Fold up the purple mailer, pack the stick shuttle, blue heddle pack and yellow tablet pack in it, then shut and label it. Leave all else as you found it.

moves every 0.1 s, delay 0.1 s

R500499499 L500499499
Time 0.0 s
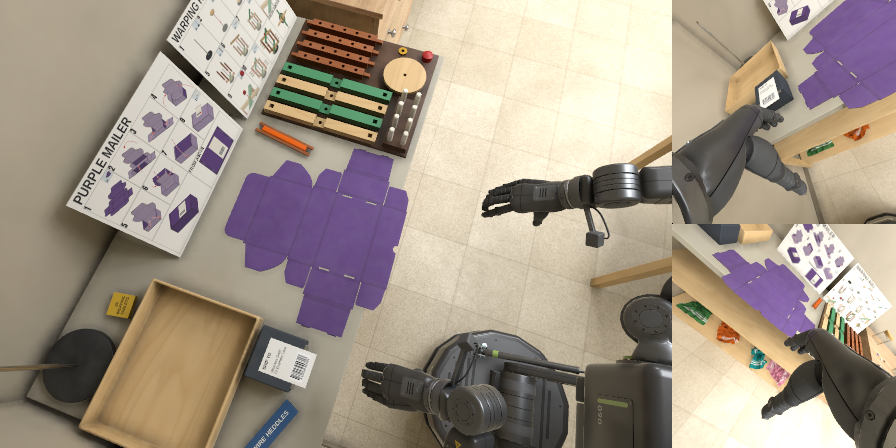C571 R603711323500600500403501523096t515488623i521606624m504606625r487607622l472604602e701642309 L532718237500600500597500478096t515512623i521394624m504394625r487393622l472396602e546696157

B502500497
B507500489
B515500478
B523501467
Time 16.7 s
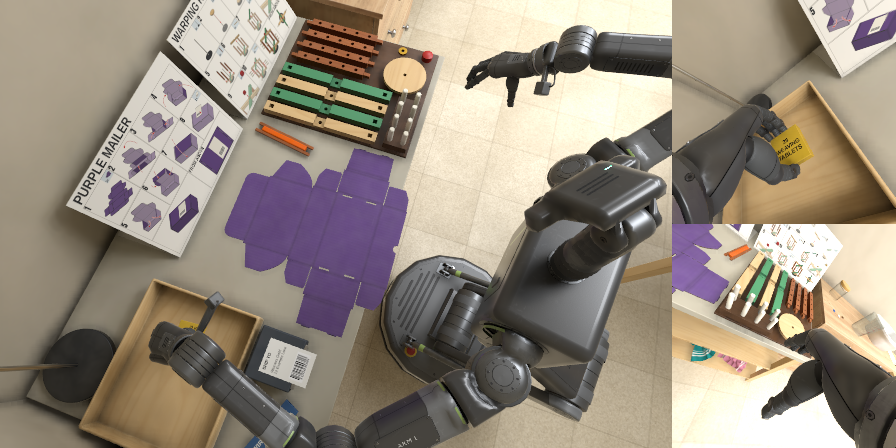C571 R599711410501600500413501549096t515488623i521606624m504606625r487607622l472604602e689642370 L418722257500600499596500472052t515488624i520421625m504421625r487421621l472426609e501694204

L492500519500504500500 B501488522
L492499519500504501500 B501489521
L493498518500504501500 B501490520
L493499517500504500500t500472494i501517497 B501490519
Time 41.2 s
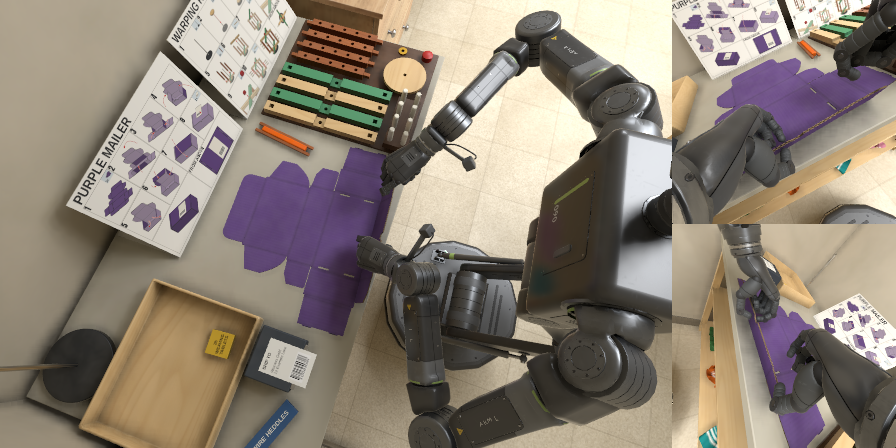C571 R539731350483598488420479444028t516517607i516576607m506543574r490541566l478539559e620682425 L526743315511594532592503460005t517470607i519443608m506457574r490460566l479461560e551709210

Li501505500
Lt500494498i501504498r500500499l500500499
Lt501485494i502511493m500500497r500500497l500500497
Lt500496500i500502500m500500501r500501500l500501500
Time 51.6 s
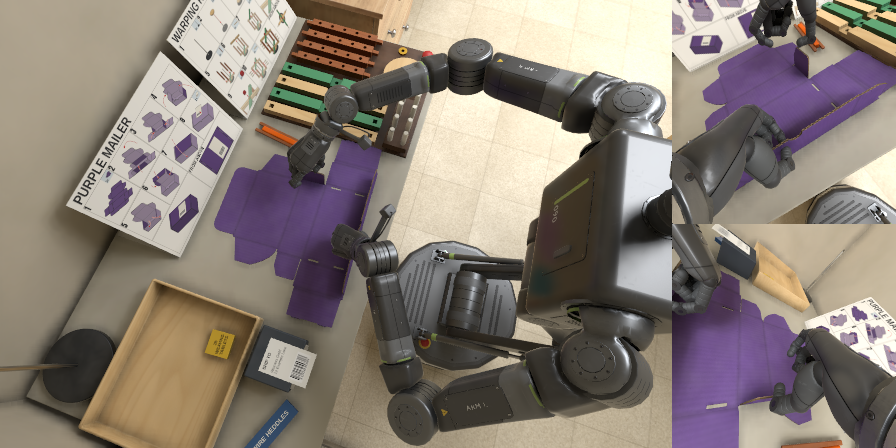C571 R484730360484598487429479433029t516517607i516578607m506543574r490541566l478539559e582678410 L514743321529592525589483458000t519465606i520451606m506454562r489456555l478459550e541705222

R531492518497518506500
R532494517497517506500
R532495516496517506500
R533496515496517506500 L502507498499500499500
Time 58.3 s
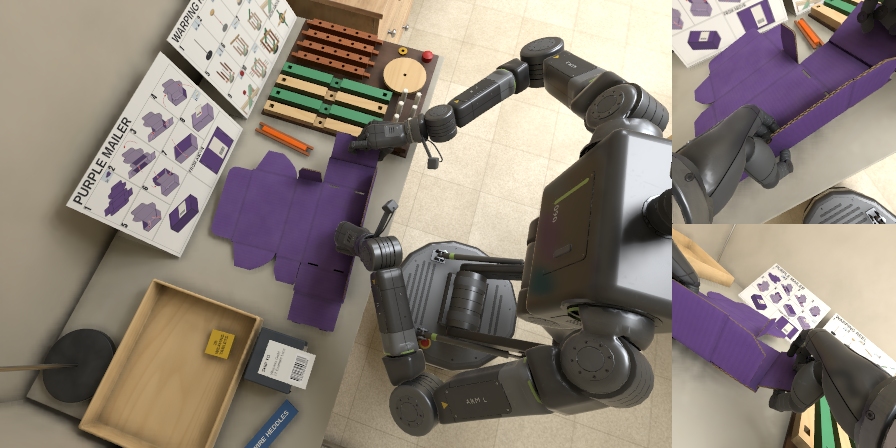C571 R519736376450587498413450500024t519521605i516578607m506543574r491538566l480540561e631699417 L516747325528593525590483461000t516467608i520453605m506455563r489457556l478459551e542709226

R507529490497508499500t509499496 L508504508500502498500
R514517489t505496498r500500501
R522507485499503500500t504494499r500500501l500500499e515506494
R526504483t504493500r500501501e517503495
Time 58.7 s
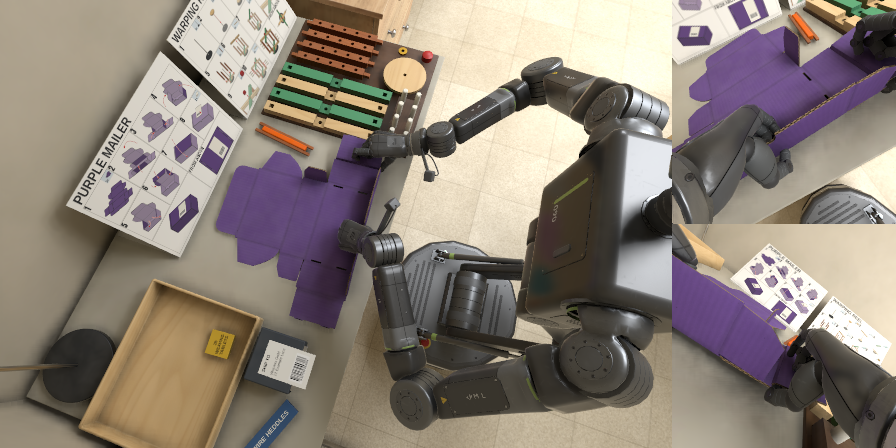C571 R523746375450587501414450508021t524524603i516578607m506543574r490537567l480539560e636705413 L518750326530593524590482460000t515467608i520453605m506455563r489456556l478459551e543709227

R521499482499497498500t502492500i500499500 L502498505
R512489486500491495500t499493499r500502501 L501502502
R504481490501487493500t494495500 L499504499
R502478491502485492500t493497501r500501499 L499505499
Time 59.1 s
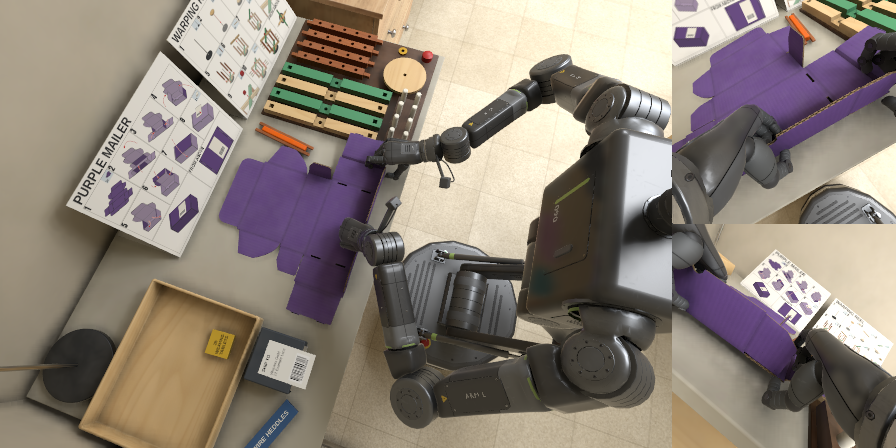C571 R530743369454589496411454501026t525519605i516577607m506543574r490539568l479539560e636699417 L519750327530592524589482459000t515467609i520453606m506455563r489456556l478459551e543709228

R501477489502484491500t492499501
R500477485502484492500 L500501499t505477483i504515488
R499480482502484492500r500501499
R497484478501483492500
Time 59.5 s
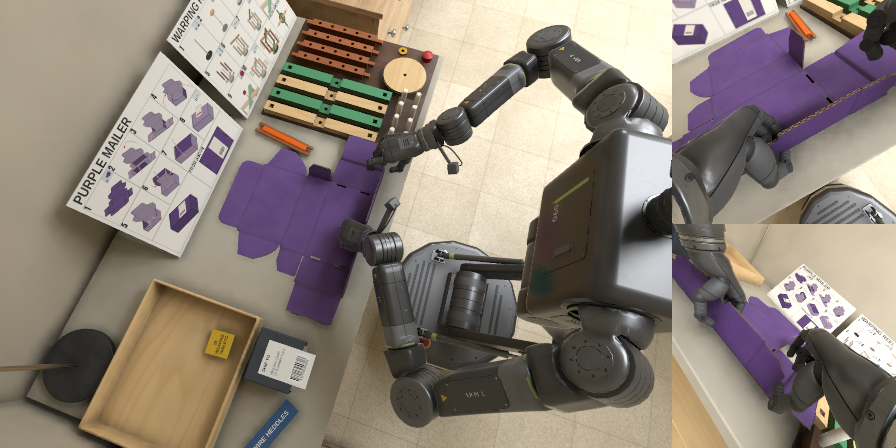C571 R531734363466594490409465478028t517517607i516577607m506543574r490539567l479539559e627686424 L518751327530592524589481459000t516467609i520453606m506455563r489456556l478459551e543709228

R494488475501484492500
R493490473501484492500
R495493478501487494500
R498496488501493497500
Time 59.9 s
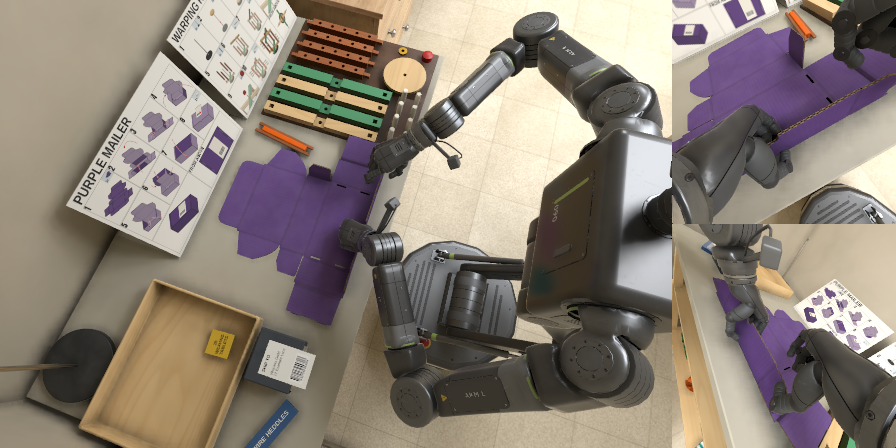C571 R529729353480597485413475456028t516517607i516577607m506543574r490540566l479539559e615682425 L518751327530592524589481459000t516467609i520453606m506455563r489456556l478459551e543709228

hold
hold
hold
hold
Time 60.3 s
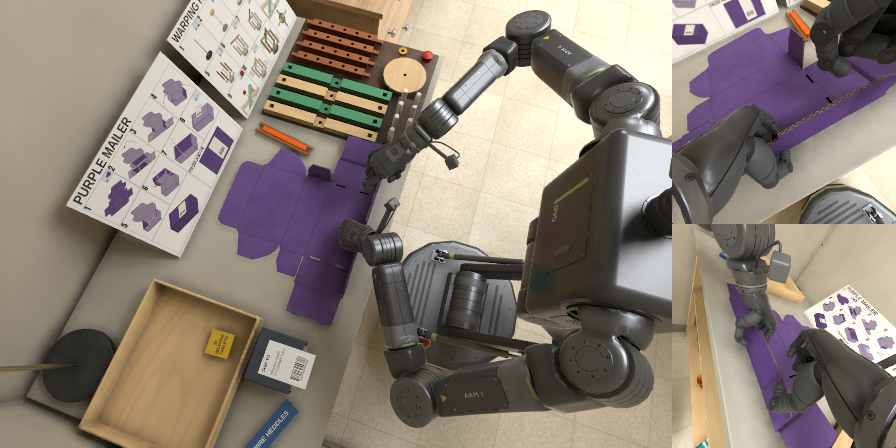C571 R529729351482597485415477453028t516517607i516577607m506543574r490540566l479539559e614681425 L518751327530592524589481459000t516467609i520453606m506455563r489456556l478459551e543709228

R500499499 L501502499
L501505499t504482488i503512491
Lt501493496i501504497
Lt500501500i500500501
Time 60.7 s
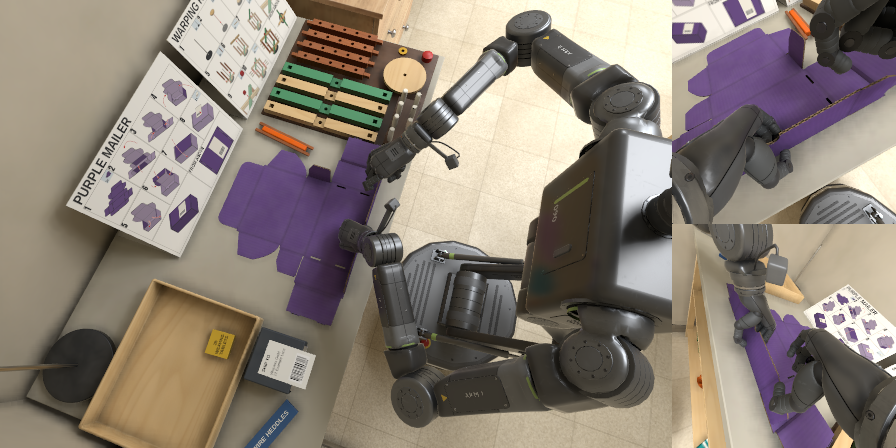C571 R529729351482597485415477453028t516517607i516577607m506543574r490540566l479539559e614681425 L518752327530592524589481459000t516467609i520452606m506455563r489456556l478459551e544710228

Lt500502500i500499501
Lt500502499i500498500
L500500499t500502499i499498500
Lt500504499i499493501m500501502r500501501l500501501
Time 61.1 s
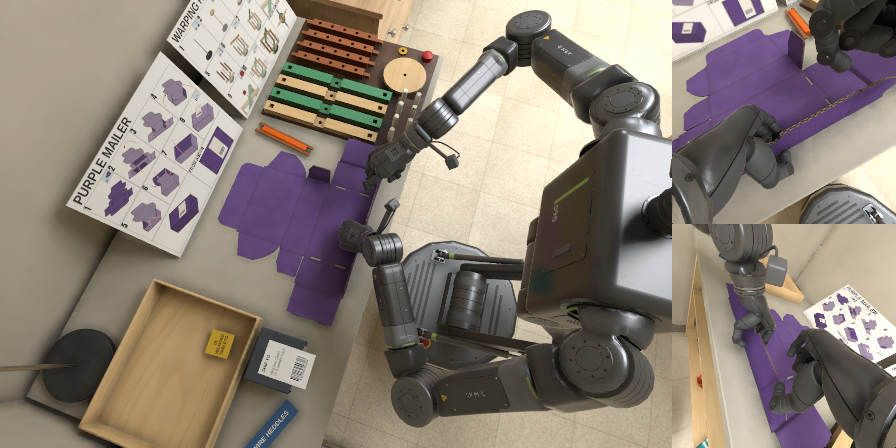C571 R529729351482597485415477453028t516517607i516577607m506543574r490540566l479539559e614681425 L518753327530592524589481459002t516470608i520451606m506455563r489456556l478459551e544710228

Lt501508499i498486501m500501505r500501502l501503503
Lt501512499i498484501m500501507r501502505l501502505
Lt501510499i498485501m500500503r501503510
Lt500506498i498489501m500502504r500501505
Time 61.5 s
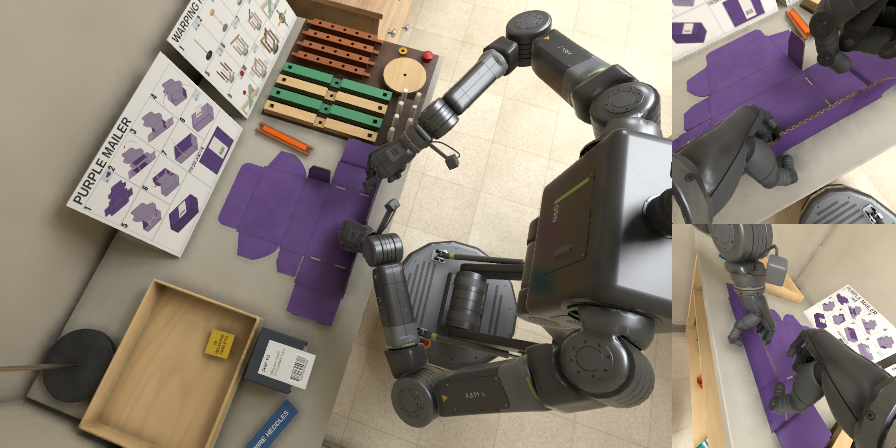C571 R529729351482597485415477453028t516517607i516577607m506543574r490540566l479539559e614681425 L519752327530592524589482459021t517482607i518436607m506456569r490459562l479461555e544710228

Lt500501498i499497501m500501506r500501505l500500504
Lt500492498i501507499m500500504r500500501l500500503
Lt500484496i502515495m500499499r500500498l500499500
Lt502478494i504520491m500500497l501499497
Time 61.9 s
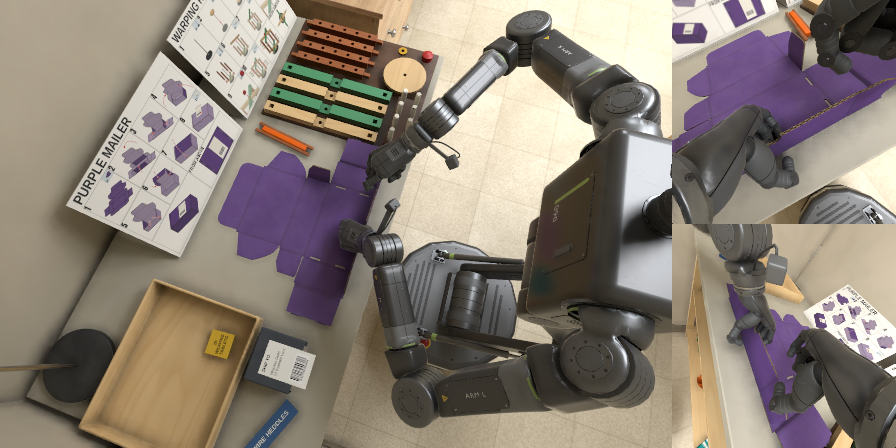C571 R529729351482597485415477453028t516517607i516577607m506543574r490540566l479539559e614681425 L518752327530592524590482459012t517475605i518440605m506457572r490460565l478461558e544710228

Lt501485496i502513494m500500497r500500497
L500499498501500501500t500504503i498487506m500500502r500500502l500501503
L503491492503500505500t500507503i497483508l500501503
L505482486505501510500t500508503i497484506r500500503
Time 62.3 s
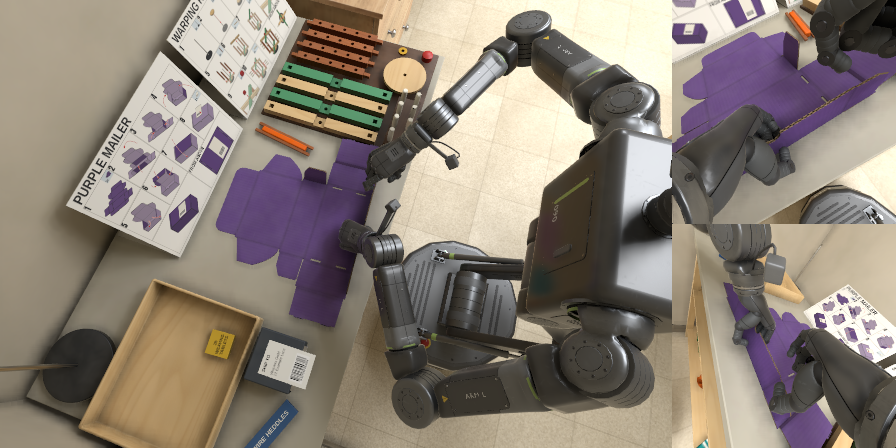C571 R528729351482597485415477453028t516517607i516577607m506543574r490540566l479539559e614681425 L519751326527593526590485459008t518470605i518438607m507457572r490459565l479461558e544710226

L506477482507502513500t500504502i499496501m500500502l500500501
L506478483507502512500t500500501
L504487489504501508500
L501495497
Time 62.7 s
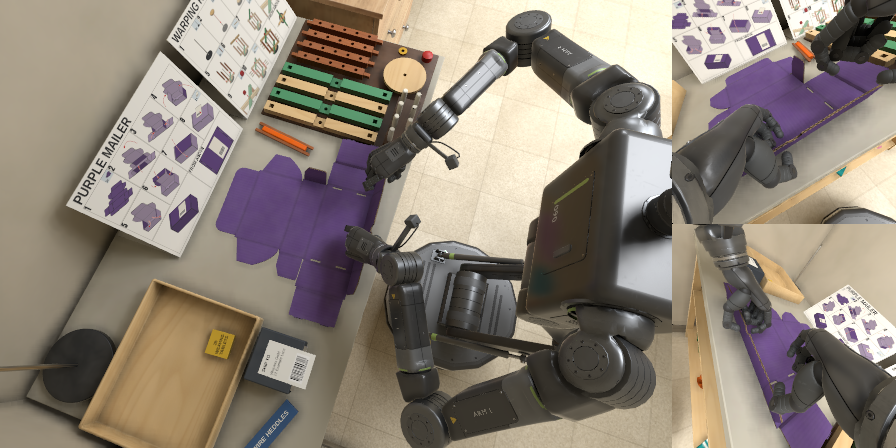C571 R529729351482597485415477453028t516517607i516577607m506543574r490540566l479539559e614681425 L520743320512594533590504456013t518473607i517434608m507457574r490459566l478461559e548709215

hold
Lt500497500i501503500
Lt500495500i501505500
Li501505500
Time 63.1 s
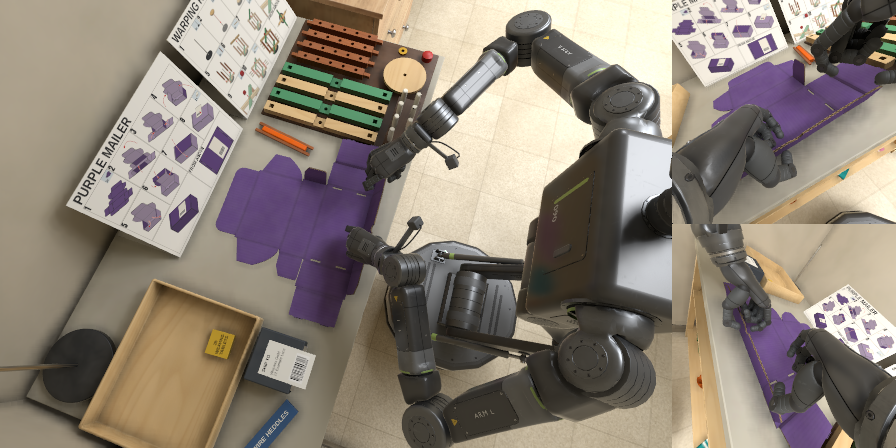C571 R529729351482597485415477453028t516517607i516577607m506543574r490540566l479539559e614681425 L520743320512594533590504456008t518470607i518436608m507457574r490459566l478461559e548709215

Li500505500
Li500505500
Lt500498500i500505500
Lt500497500i501505500
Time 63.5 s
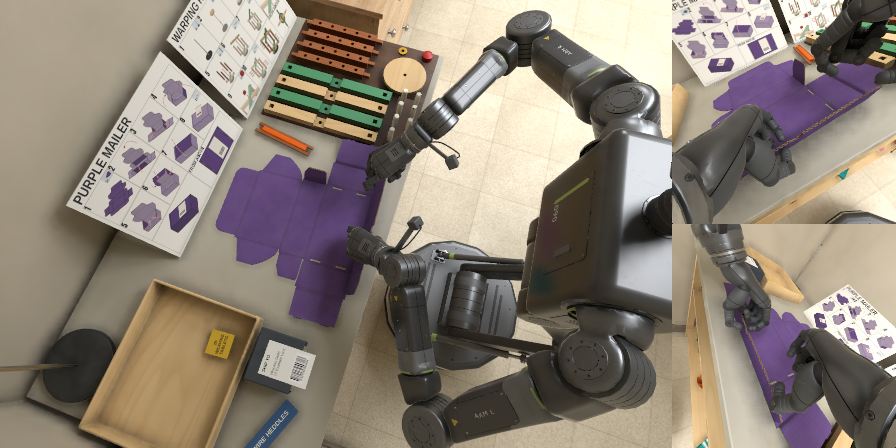C571 R529729351482597485415477453028t516517607i516577607m506543574r490540566l479539559e614681425 L520743320512594533590504456003t518467607i518442608m507457574r490459566l478461559e548709215

Lt500496500i501505500
Li501505499
Lt500497499
Lt500497497i500504497r500500499
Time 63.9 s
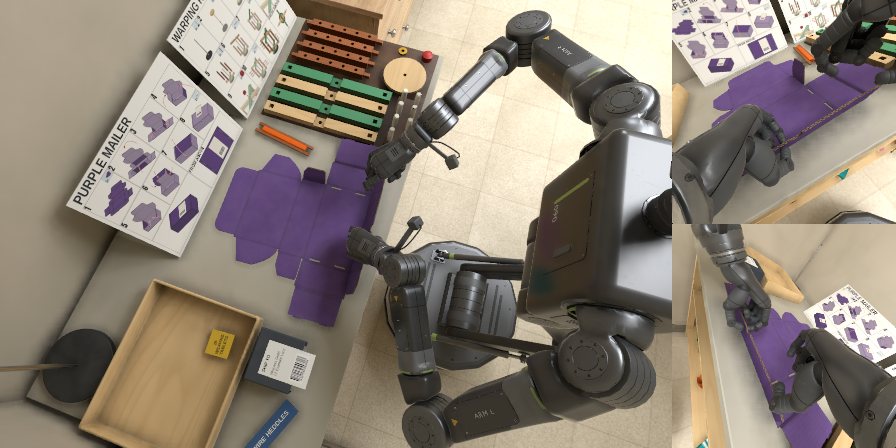C571 R529729351482597485415477453028t516517607i516577607m506543574r490540566l479539559e614681425 L520743320512594533590504456000t518464607i519446609m507457574r490459566l478461559e548709215

Lt501489492i502511492m500500497r500500497l501499498
Lt502482488i504517487
Lt503481487i504518486m500500497r500500497l501499497
L500499499500500499500t503481488i504518487m500500497r500500497
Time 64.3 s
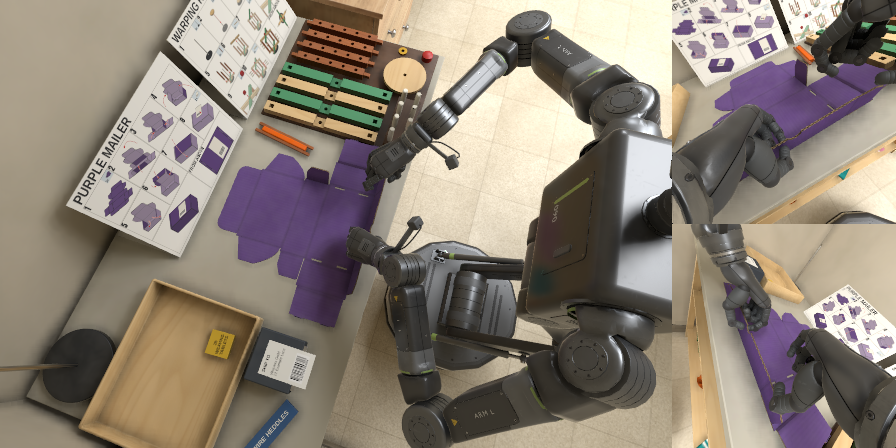C571 R529729351482597485415477453028t516517607i516577607m506543574r490540566l479539559e614681425 L520743320512594533590504457000t518463605i519448607m507457571r490459564l479460557e548709215

L498499500497500494500m500500497r500500497l500500498
L494499501495500490500m500500497l500500498e484490510
L493499502494500488500t502480488m500500497r500500497l500500498
L493499502494500488500
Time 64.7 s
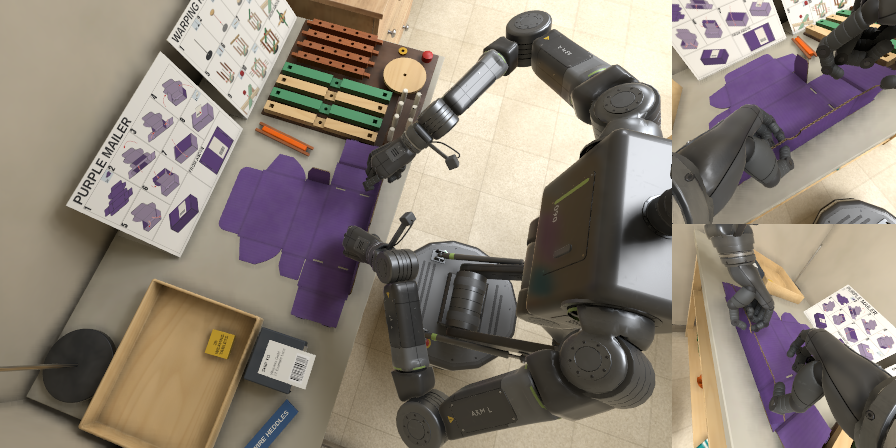C571 R529729351482597485415477453028t516517607i516577607m506543574r490540566l479539559e614681425 L519743321523593528590491457000t518463606i519449607m507456568r490458562l479460555e543706219

L496503501496500492500m500500497r500500497l500499498
L499506500
L501507499
Lt502480488m500500497r500499497l500499498
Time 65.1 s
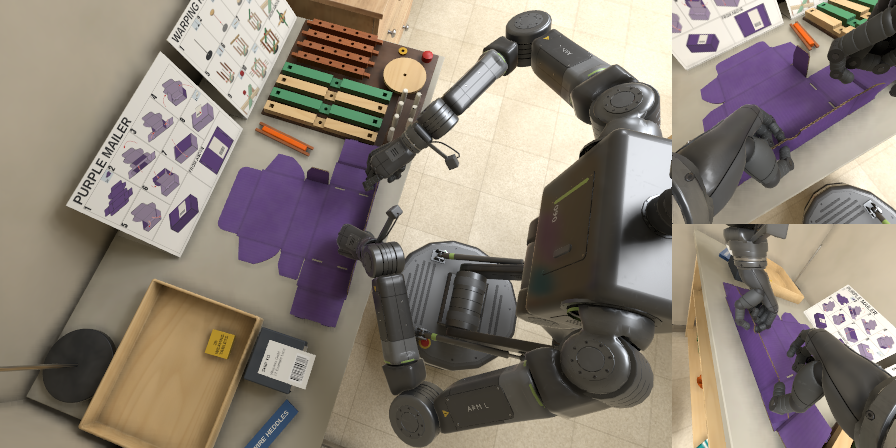C571 R529729351482597485415477453028t516517607i516577607m506543574r490540566l479539559e614681425 L518743321530592525589483457000t518464605i519449606m507456566r490458560l479459553e542705221

hold
hold
R498505512502503500500
R497511522504506500500 Li504516489m500500498r500500498
R498518518504505500500
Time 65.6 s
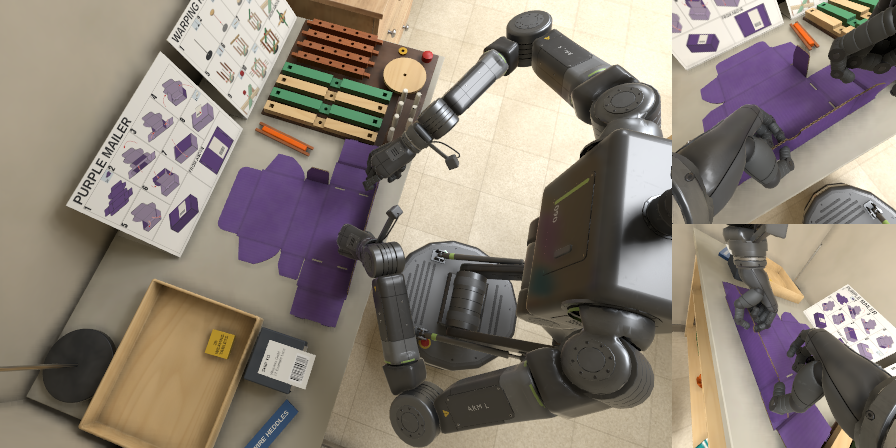C571 R528731355481598488413478455028t516517607i516577607m506543574r490540566l479539559e616681425 L518743321530592525589483457000t518464605i520450606m507455564r490456558l478458551e542706221

R499523506502502500500
R499527500
R498525499
R493516502
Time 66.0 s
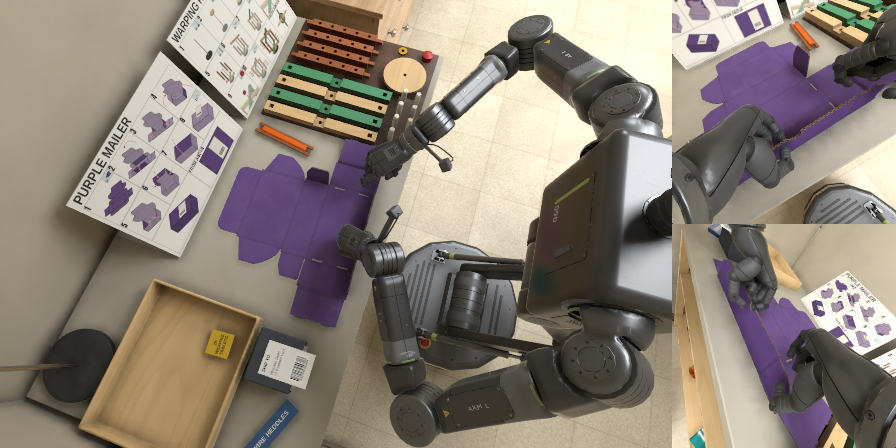C571 R528741358481598491412479458027t516517607i516577607m506543574r490540566l479539559e616686423 L518743321530592525589483457000t518464605i520450606m507455563r490456557l478458551e542706221

R487505504
R480499505500498500500e484493499
R476498503500496500500
R473497498500496500500
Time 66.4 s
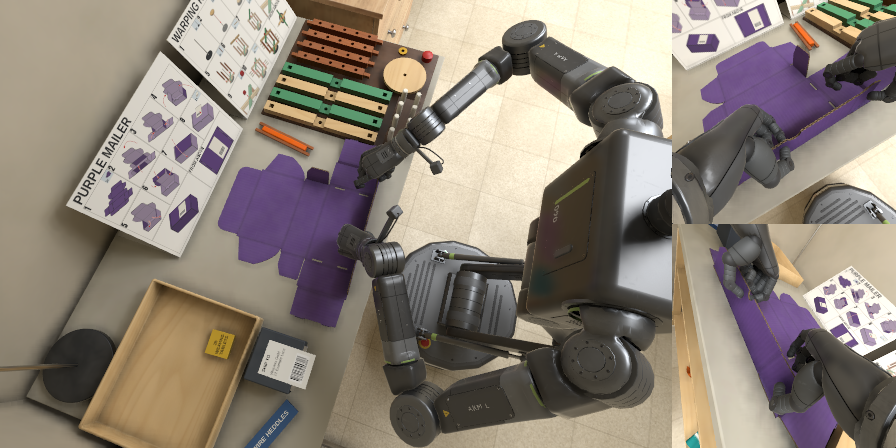C571 R522744359482598490413479456028t517517607i516577607m506543574r490540566l479539559e610685422 L518743321530592525589483457000t518464605i520450606m507455563r490456557l478458551e542705221

R473498491500496500500
R475498483500495500500t498501499
R480498476500495500500
R488499473500495500500
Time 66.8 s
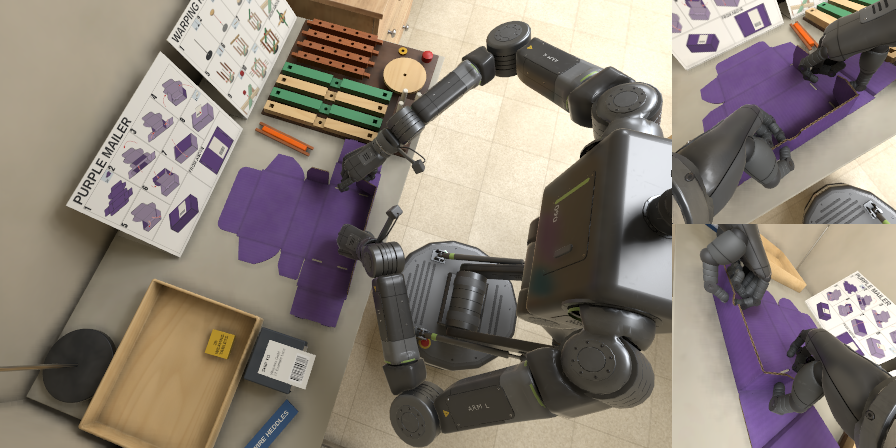C571 R511743354483598489416479450028t516517607i516577607m506543574r490540566l479539559e599685417 L517743321530592525589483457000t518464605i520450606m507455563r490456557l478458551e542705221

R495499471500496500500
R503500473
R508500475t501500500
R512500480
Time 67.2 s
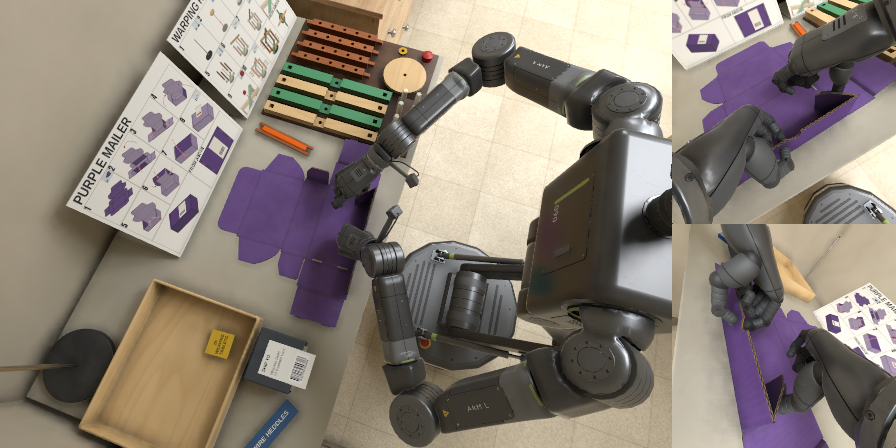C571 R510743343483598488418480446027t515518606i516577607m506543574r490540566l479539559e595689413 L517743321530592525589483457000t518464605i520450606m507455563r490456557l478458551e542705221

R513496485t502499500
R502479496
R492463507t504497500i500501500e493478509
R495466519500502501500t504497500
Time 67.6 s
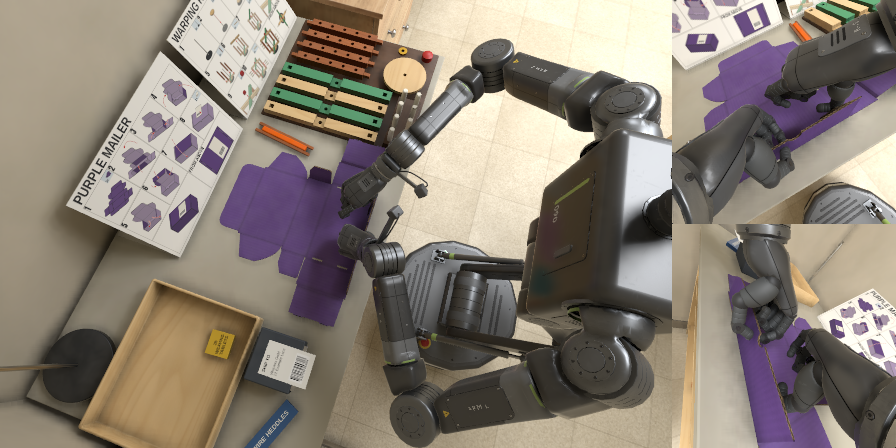C571 R512737339483598488419479446027t515518606i516577607m506543574r490540566l479539559e594686414 L518743321530592525588483456000t518465605i520450606m507455563r490456557l478458551e542706221

R506481526500504502500t501498500
R512488529499509504500t499500500
R515490530498514506500
R517494529498516507500
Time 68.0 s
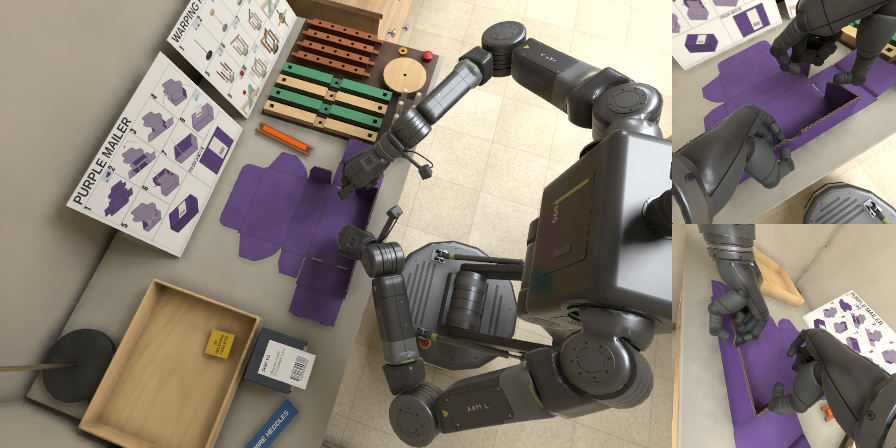C571 R514729350477597489415475454029t517516607i516578607m506543574r490540566l479539559e605684421 L518743321530592525588483456000t518465605i520450606m507455563r490456557l478458551e541705221

R518497528498516508500
R518501527498515507500
R520504527498515507500
R520506525498516507500
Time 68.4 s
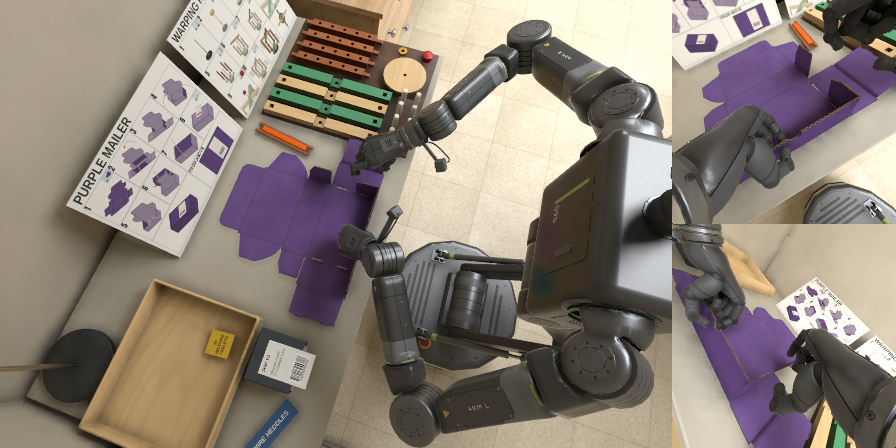C571 R522728362465593493410464476029t516517607i516578607m506543574r490540566l479539559e622687424 L518743321530592525588483456000t518465605i520450606m507455563r490456557l478458551e541705221

R520508524499516507500
R519512523499516507500e532508496
R516517519499515507500e528511493 L500504499
R511524512499511505500e520516490 L500495499
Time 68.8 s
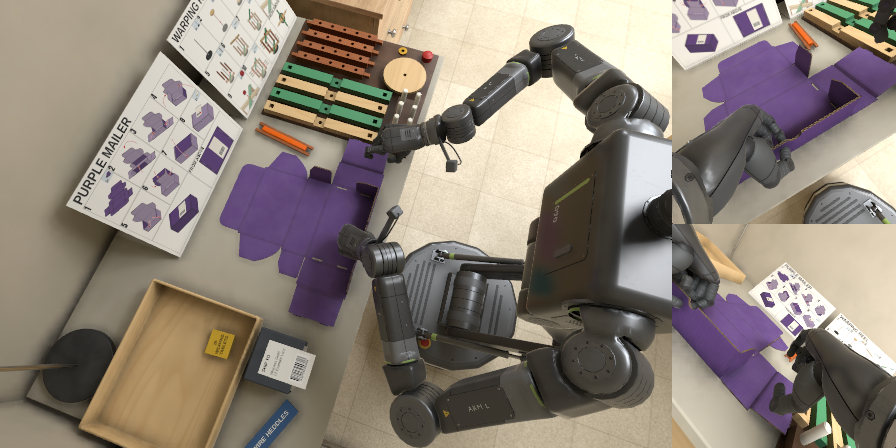C571 R530732373454589500411454498029t516517607i516578607m506543574r490540566l479539559e637691422 L518743321530592525588483456000t518465605i520450606m507455563r490456557l478458551e541705221

R506529506499506503500e512518488 L500485499
R501532502500503502500e506519487 L499477499t503478487
R498531500 L499475499
R498520499 L499484499
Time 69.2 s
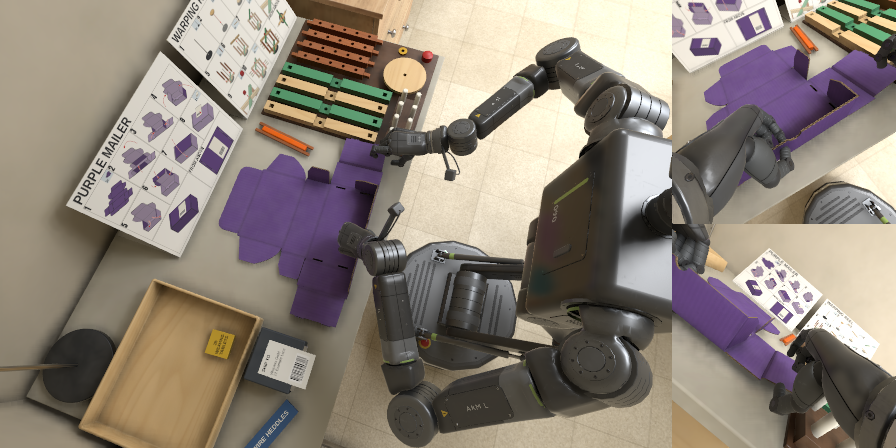C571 R532745376450587503414450507029t516517607i516578607m506543574r490540566l479539559e640699417 L518737321530592525589483457000t518464606i519450607m507455563r490456557l478458551e539703221

L500494499
R500500499
hold
R498500500
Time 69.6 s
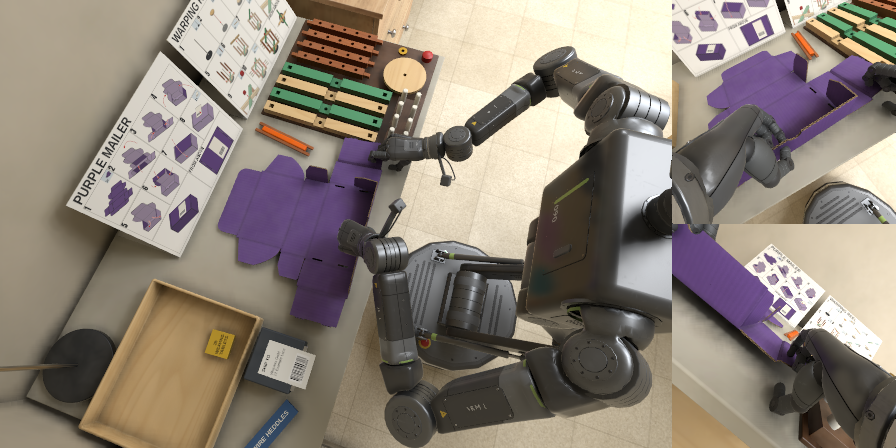C571 R532748376450587503414450507029t516517607i516578607m506543574r490540566l479539559e640700416 L518734321530592525589483457000t518464606i519450608m507455563r490456557l478458551e539703222

R489499502
R479499504
R474500506
R476498506 L500501500
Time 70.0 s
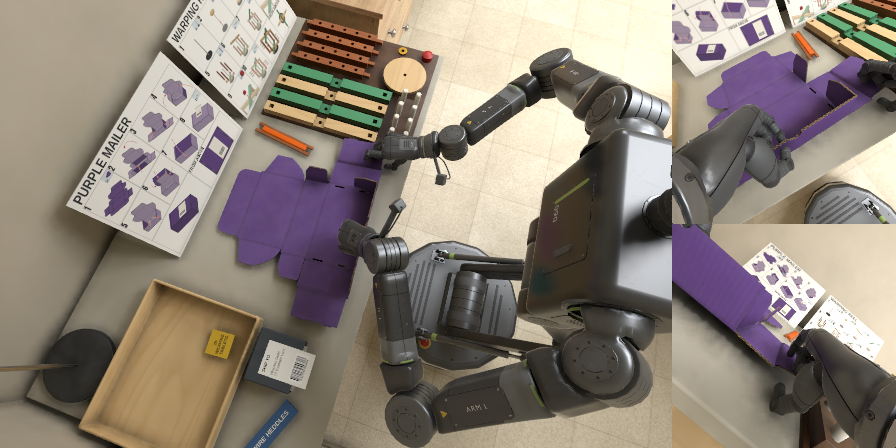C571 R526748377450587504414450507029t516517607i516578607m506543574r490540566l479539559e635702415 L518734321529592525589483457000t518464606i519450608m507455563r490456556l478458551e539703222

R485486504 L500510500
R495473502 L501519499
R501463502e496478515 L501524499
R501458500500498500500 L501523499
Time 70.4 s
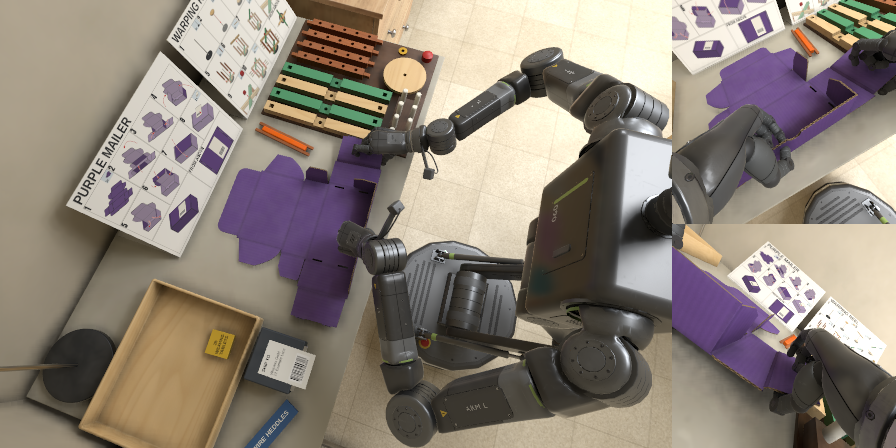C571 R521741379450587503414450507029t516516607i516578607m506543574r490540566l479539559e631697419 L518740321530592525589483457000t518464606i519450608m507455563r490456556l478458551e541705221

R497461489500493500500 L501515499
R494467476500487500500
R490473465500488499500 Lt501479487
R488475459500492499500t502501499
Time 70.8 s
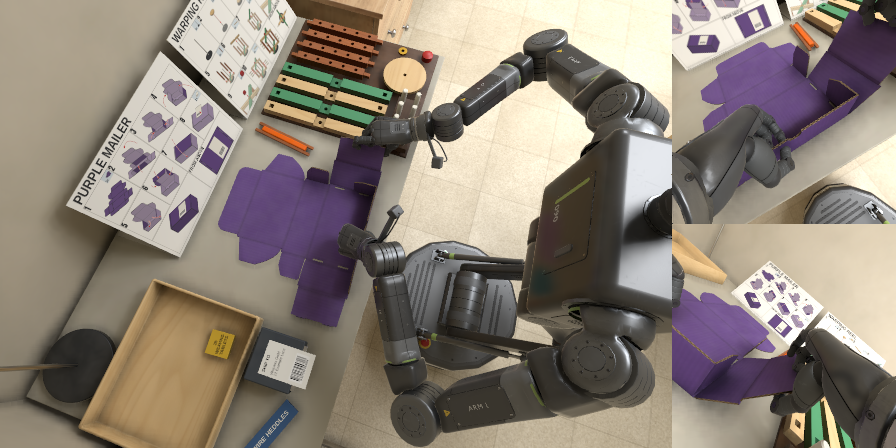C571 R519726373450587498414450496030t514516608i516578607m506544575r490540566l479539559e625691422 L518743321529592525589484457000t519464606i519450607m507455562r490456556l478458551e542706221

R488481456500494500500t502501499
R488489458500495500500
R488496461e470515483 L500506498499500499500
R490497467e473513484
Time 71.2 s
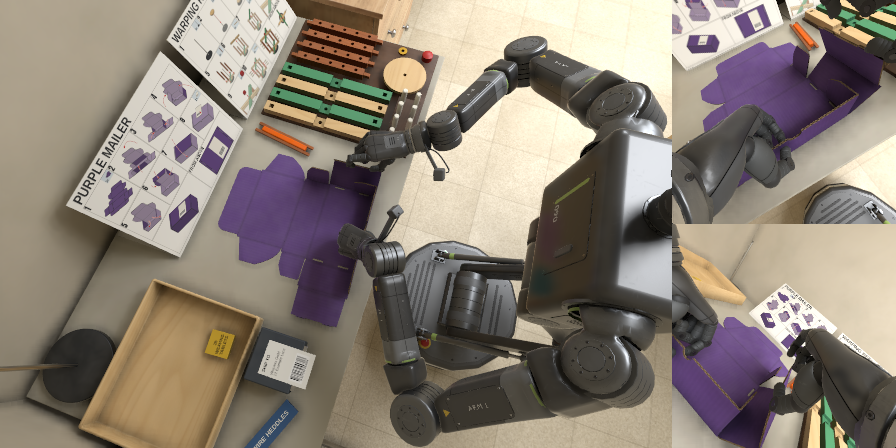C571 R515719354451587493414450488028t517517607i516578607m506544575r490540566l479539559e612696416 L518743321529592525589484457000t519464606i519450607m507455562r490456556l478458551e542706221

R496480484
R502464502t499499500
R503471507
hold
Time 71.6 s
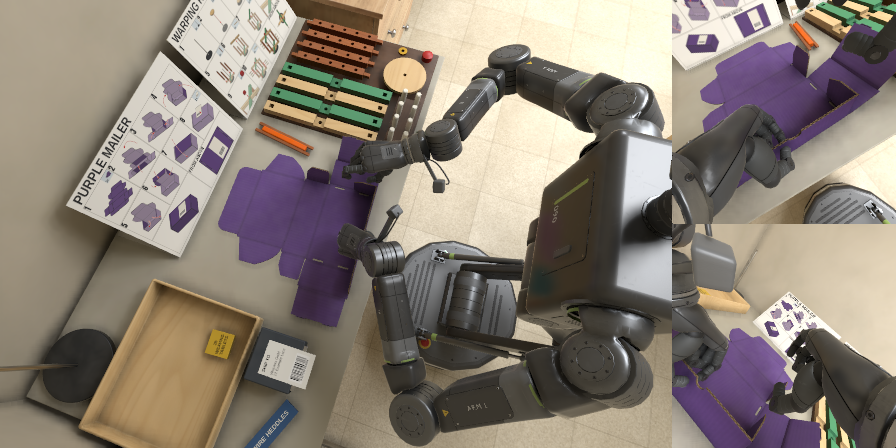C571 R513709349450587493414450488029t516517607i516578607m506544575r490540566l479539559e607694416 L518743321530592525589483457000t519464606i519450607m507455562r490456556l478458551e542706221

hold
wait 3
R499500500
hold
hold
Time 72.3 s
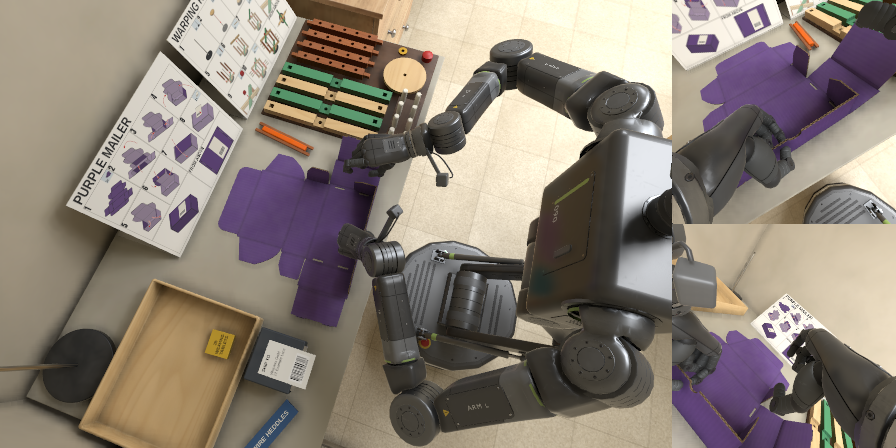C571 R514709350451587493414450488029t516516607i516578607m506544575r490540566l479539559e607694417 L518743321530592525589483457000t519464606i519450607m507455562r490456556l478458551e542706221

hold
L500502498
L501498498t501484491i503512491
L500498498t500494497i501505497
Lt500501500i500500499
R500499499 L500498499t500501500i500499500
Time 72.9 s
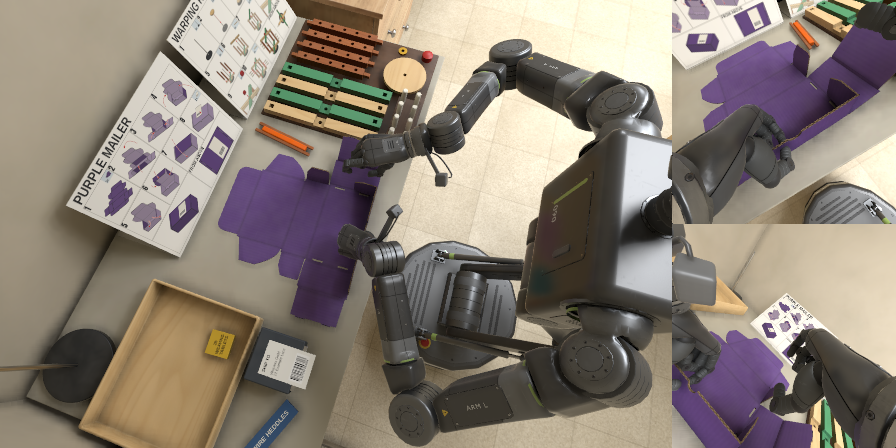C571 R513709350451587493414450488029t516516607i516578607m506544575r490540566l479539559e607694417 L518743321530592524589483457000t519465606i519449607m507455563r490456556l478458551e541706221

Lt500502500i500498500
Lt500503499i500498500
Lt500506500i499493500m500500502r500501501l500501501
Lt499510500i498487500m500501506r500502504l500500503
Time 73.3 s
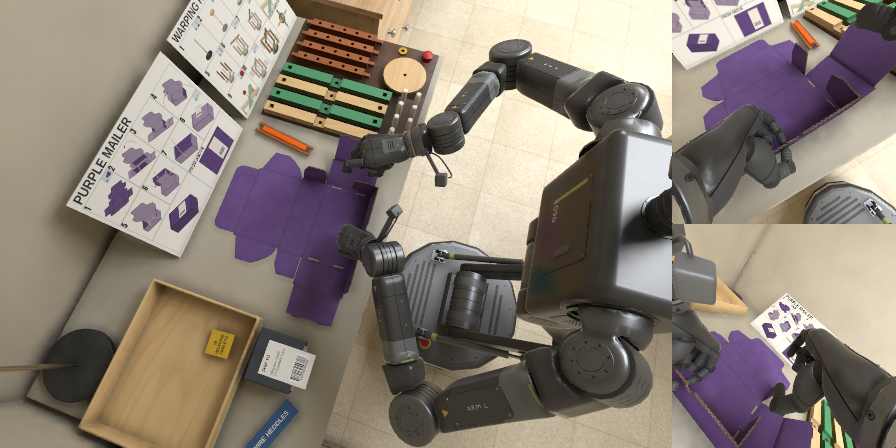C571 R513709350451587493414450488029t516516607i516578607m506544575r490540566l479539559e607694416 L518743321530592524589483457004t519469606i519446607m507455563r490457556l478458551e541706221

Lt498507500m500502507r500501504l500502505
Lm500501507r500501504l500501503
R501500499499500500500t500502500i500497500l499500500 L502497499t499503500i499495500m499500506r500500504l501502504
R504505494497501497500t501505499i501495500 L507489496t499508501i499491500l501501504
